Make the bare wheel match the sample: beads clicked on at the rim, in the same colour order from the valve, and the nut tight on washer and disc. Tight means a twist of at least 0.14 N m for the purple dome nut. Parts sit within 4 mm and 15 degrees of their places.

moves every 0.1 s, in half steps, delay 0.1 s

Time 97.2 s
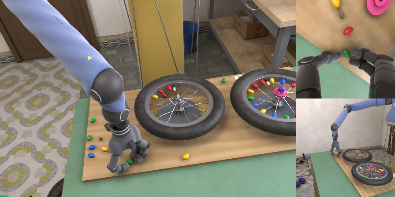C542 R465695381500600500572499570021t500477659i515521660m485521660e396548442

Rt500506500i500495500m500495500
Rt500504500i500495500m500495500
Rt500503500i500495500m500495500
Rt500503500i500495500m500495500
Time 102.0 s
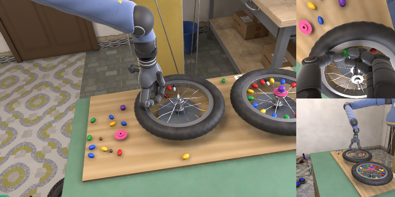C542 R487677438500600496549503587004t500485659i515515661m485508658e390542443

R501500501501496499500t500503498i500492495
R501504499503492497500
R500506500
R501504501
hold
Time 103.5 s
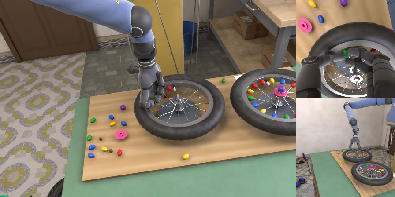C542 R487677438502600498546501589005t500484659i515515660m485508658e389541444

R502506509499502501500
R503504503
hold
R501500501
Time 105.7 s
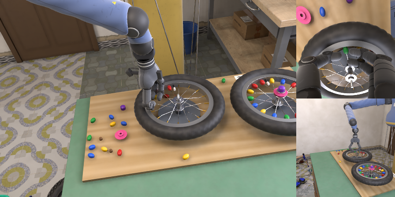C542 R488677439506600500532498595016t500479659i515518660m485516659e387542445

Rt500506500i500494500m500496501
hold
Ri500494500m500495500
Rt500504500i500494500m500495500
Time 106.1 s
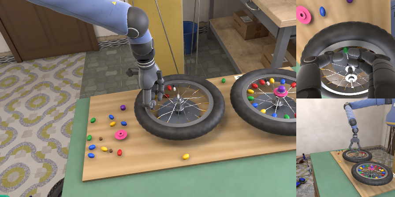C542 R488677439506600500532498595010t500483659i515516661m485516660e387542445

Ri500494500m500495500
Rt500504500m500495500
R503502503t500504500m500496500
R503508503t500500499i500499499m500499499
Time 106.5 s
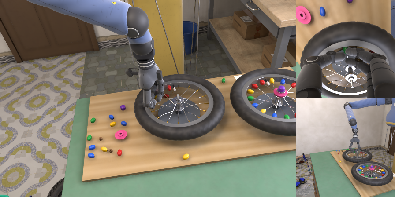C542 R488677439506600500532498595000t500488659i515508661m485509660e387542445

R500514503t500502498i500497498m500498499
R500518503t500503498i500496499m500497498
R499520501t500504499m500496499e503508500
R500520500i500497501m500497499
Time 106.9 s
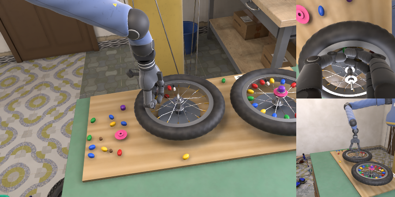C542 R489679439506600500532498595000t500491656i515506657m485506659e387543445

R499518499
hold
hold
R497498500t500500501i500499502m500500499
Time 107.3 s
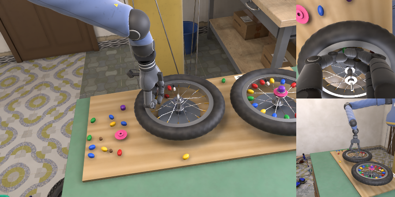C542 R489679439506600500532498595000t500492655i515506656m485505659e388542444

R493480501t500494502i500506503m500507500
R472462502500498500500t500487503i500513503m500513501
R447450505499496501500t500486502i500515502m500515501
R420458508500494503500
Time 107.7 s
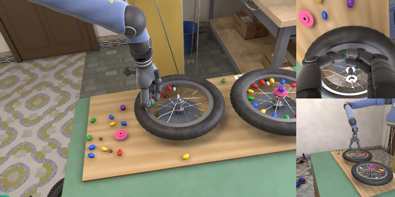C542 R484674439506600500531498595007t500484658i515514660m485514659e385540446

R402478509500492503500t500496500e419474548
R395504507501492504500e419482550
R398522504501494504500e427494551
R404542505501494504500e440506547
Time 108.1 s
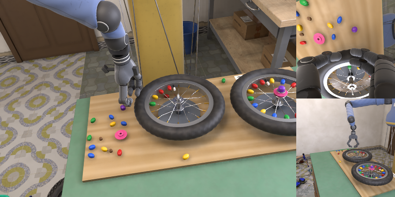C542 R464672440504600500526499597022t500477658i515521660m485521660e369534454

R411554503498494504500
R422554507498496504500
R432548506500496503500
R449536504
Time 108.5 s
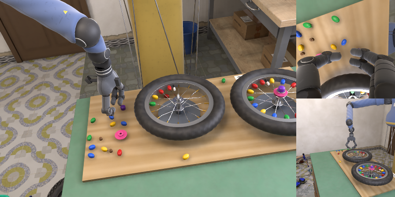C542 R446683440501600500523499597022t500477658i515521660m485522660e358537463

R463526504499498501500
R481512503
R494502503499500501500
hold
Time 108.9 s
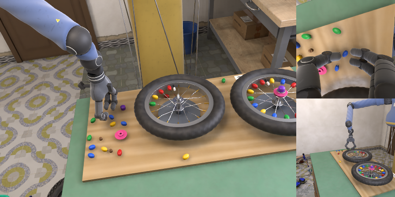C542 R439688440501600500521500598022t500477658i515521660m485522660e354539467

hold
R503504500
R503512500
R503516500500498500500
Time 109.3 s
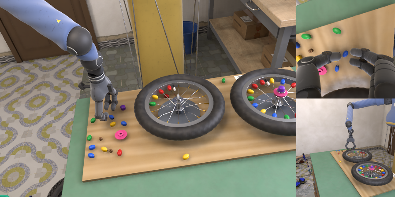C542 R439689440500600500521500598022t500477658i515521660m485522660e354539467

R501514501e507502493
R501512501e509506495
R503510500e506508497
R501510504
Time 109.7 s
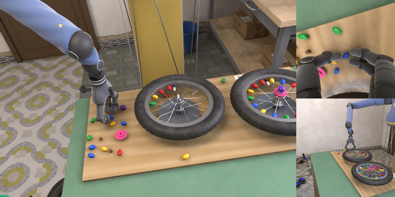C542 R439692440500600500521500598022t500477658i515521660m485522660e356540466

R501508501
hold
hold
hold
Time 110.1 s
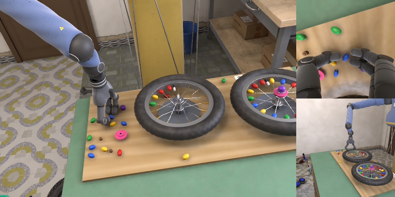C542 R439694440500600500521500598022t500477658i515521660m485522660e356541466

Rt500506500i500495500m500495500
hold
Ri500495500m500495500
Rt500503500i500495500m500495500
Rt500503500i500495500m500495500
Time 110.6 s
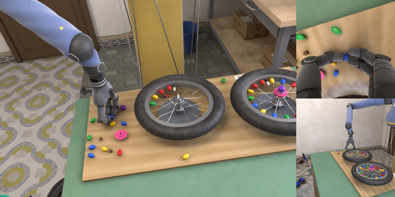C542 R439694440500600500521500598011t500483658i515516660m485516660e356541466

Rt500503500i500495500m500495500
Rt500498500i500495500m500500499
Ri500495499m500500499
Rt500501499i500499499m500498499
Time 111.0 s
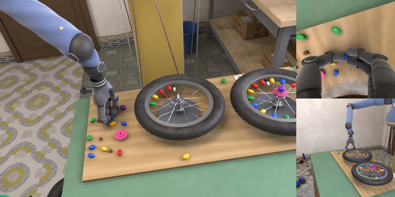C542 R439694440500600500521500598007t500483659i515510660m485514660e356541466

Rt500504498i500500499m500497499
Rt500506497i500499498m500495498
Rt500501500i500500501m500499500
Rt500503499i500499500m500498499
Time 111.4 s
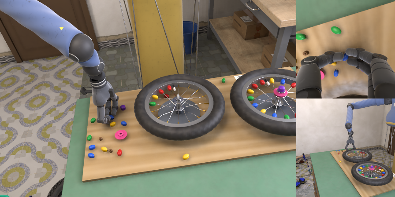C542 R439694440500600500521500598006t500483659i515509659m485514660e356541466

Rt500504498i500498500m500496498
Rt500505497i500497498
Rt500505497i500497499m500495498
hold
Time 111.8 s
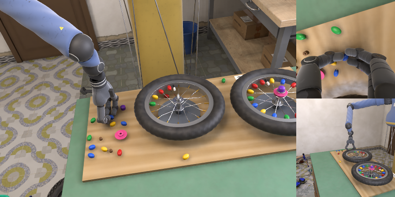C542 R439694440500600500521500598004t500484659i515507658m485515660e356541466

hold
R504486502500504500500t500505498
R508472500500510500500
R518458499500522500500t500505498i500499500m500493497
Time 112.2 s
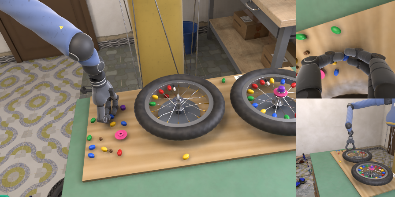C542 R439693440501600500522500597003t500485659i515506658m485515661e356541466

R528454498501534501500
R537452496501546501500
R541450492501556501500e518488481
R546450491501560501500
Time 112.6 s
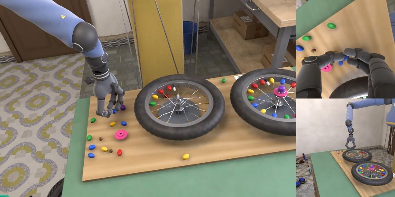C542 R445684438500600500548500588003t500485659i515505658m485515661e357539465

R549450491501562501500
R547456492501562501500
R546462493501562501500m500492496
R547470492501562499500e529500479
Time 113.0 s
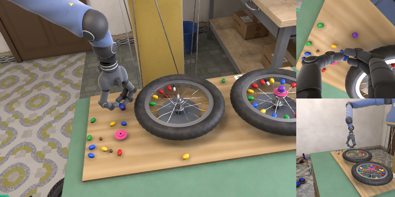C542 R455674436500600501582500558003t500485659i515505658m485515661e362537460

R547476492501562499500
R547480492501562501500
R547482492501562501500
R549484491501560499500
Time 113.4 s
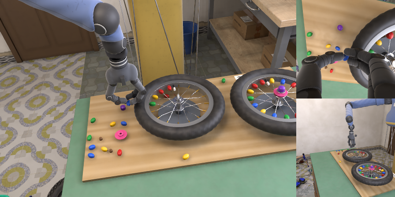C542 R465670434500600502599500516003t500485659i515505658m485515661e368538455

R544488492501562499500e526510484
R547492492500562500500e529510481
R547498492500562500500e530516483
R547506492500560500500e532522484
